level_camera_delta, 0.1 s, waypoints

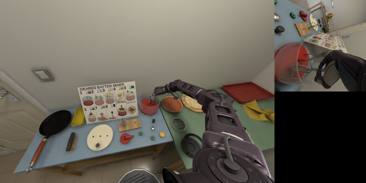R 151 549 523, -18 85 49, -97 -7 -23, 0, tips 14 29 91, 16 45 92, 6 37 56, -9 35 50, -18 34 45. Base. Head -21 44. Camera 703, 0 70 72, 100 0 0

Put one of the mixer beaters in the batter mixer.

R500508500500501499500t500504499i501496497m500500499r500500499l500500500 B501500500 E502500
